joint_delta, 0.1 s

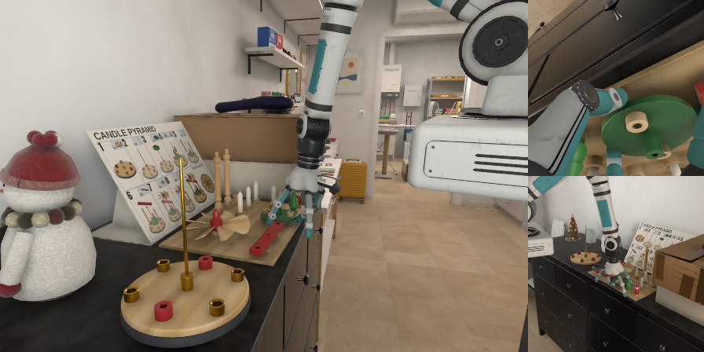R joints 21 42 124 25 10 -63, 467 -136 978, 11 4 -99, 94 30 12, 103, tips 0 3 141, 103 -33 136, 54 70 147, -54 69 147, -103 -33 136. Torso joints 899. Base. Camera 113 638 1291, 50 -84 -22, -86 -52 0

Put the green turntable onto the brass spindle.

R499492503473508528484t500501500i500500500m489495503r510495503l500500500
